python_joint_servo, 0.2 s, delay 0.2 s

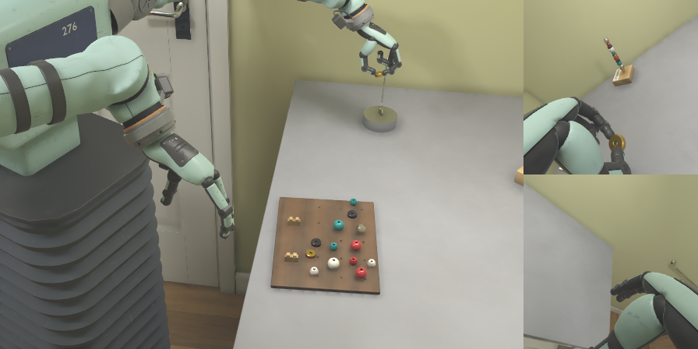R joints 100 66 -79 118 -135 90 -129, 483 -145 309, 0 0 -100, 100 0 0, 81, tips 13 -10 103, 18 89 104, 3 90 105. L joints -8 76 16 96 87 -68 52, 421 566 170, 10 -19 -98, -89 -46 0, 7, tips 15 -24 91, 16 -50 92, 5 -38 53. Torso joints 317. Base. Camera 924 -671 875, -44 67 -60, 84 55 0
right.servo_j([1.750, 1.160, -1.385, 2.053, -2.359, 1.568, -2.251])
right.gripper.move(0.081)
right.move_thumb(0.013, -0.010, 0.103)
right.move_index(0.018, 0.089, 0.104)
right.move_middle(0.003, 0.090, 0.105)
left.servo_j([-0.147, 1.326, 0.281, 1.681, 1.522, -1.189, 0.916])
left.gripper.move(0.007)
left.move_thumb(0.015, -0.024, 0.091)
left.move_index(0.016, -0.050, 0.092)
left.move_middle(0.005, -0.038, 0.053)
torso.move(0.317)
base.move(0.000, 0.000, 0.000)

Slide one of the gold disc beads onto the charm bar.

left.servo_j([-0.116, 1.320, 0.364, 1.419, 1.726, -1.237, 0.536])
left.gripper.move(0.000)
left.move_thumb(0.016, -0.029, 0.088)
left.move_index(0.016, -0.046, 0.090)
left.move_middle(0.005, -0.038, 0.052)
